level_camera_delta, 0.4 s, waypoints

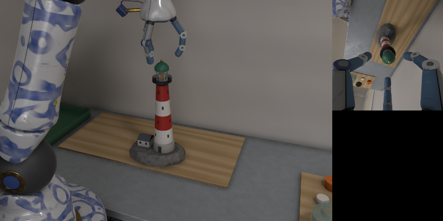R -22 227 822, 2 100 9, 47 -8 88, 81, tips 0 -49 147, 42 24 147, -42 24 146. Base. Camera 571, -1 44 90, 100 2 0

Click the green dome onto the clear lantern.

R480479471515500488502t500499500i501501500m499501500 B500500500
